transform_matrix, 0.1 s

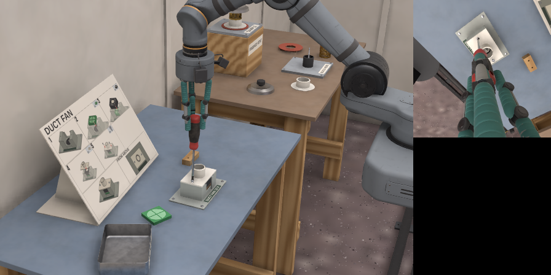R 637 -2 1062, 0 0 -100, 99 15 0, 31. Base. Camera 2 1384 1792, 35 -82 -45, -91 -40 2
matrix: -0.145 0.989 0.001 0.637 0.989 0.145 0.000 -0.002 -0.001 0.001 -1.000 1.062; gripper: 0.031
base: 0.000 0.000 0.000

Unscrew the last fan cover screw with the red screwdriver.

matrix: -0.600 0.800 0.002 0.639 0.800 0.600 -0.008 -0.003 -0.008 -0.003 -1.000 1.060; gripper: 0.000
